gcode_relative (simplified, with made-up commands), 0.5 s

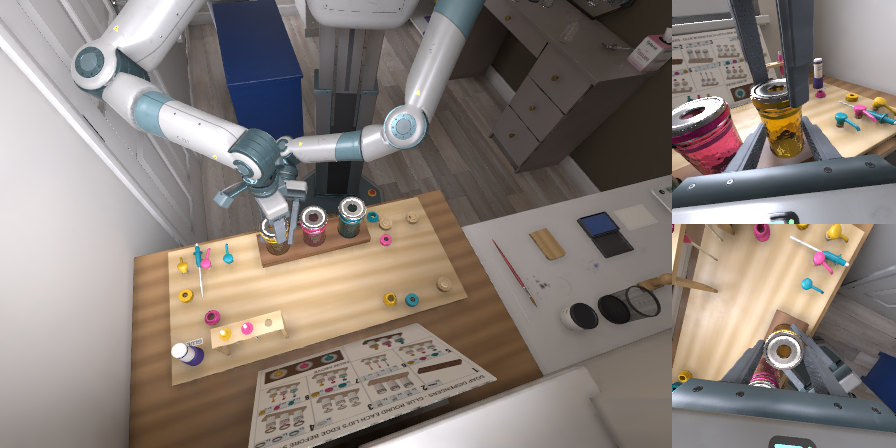R 534 -216 981, 0 0 -100, -85 -52 0, 72. L 534 -216 906, 94 -10 -32, -11 -99 0, 64. Base. Camera 911 -105 1656, -49 6 -87, 2 100 5

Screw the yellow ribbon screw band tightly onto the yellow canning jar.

T1 G91 G1 X0.3 Y-0.4 Z0.0 A0.1 B0.1 C-13.2 S62.3
T2 G91 G1 X0.0 Y0.0 Z0.0 A0.0 B0.0 C0.0 S54.0
